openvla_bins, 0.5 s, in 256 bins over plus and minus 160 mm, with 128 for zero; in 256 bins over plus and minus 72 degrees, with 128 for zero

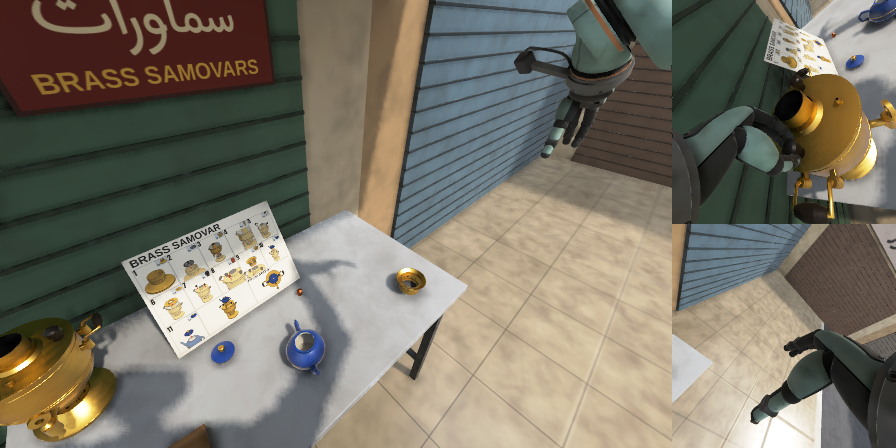R 385 -135 463, 0 80 60, 81 -35 47, 81, tips 13 -10 103, 18 89 104, 3 90 105. L -674 261 476, 0 80 60, -29 58 -76, 18, tips 12 -24 104, 21 -54 105, 6 -54 105. Base. Camera 743, 1 -80 -60

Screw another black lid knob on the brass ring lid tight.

128 128 128 128 128 128 255 128 128 128 128 128 128 128 128 128 130 129 127 128 129 129 9 129 128 128 128 128 128 128 128 128 128 128 128
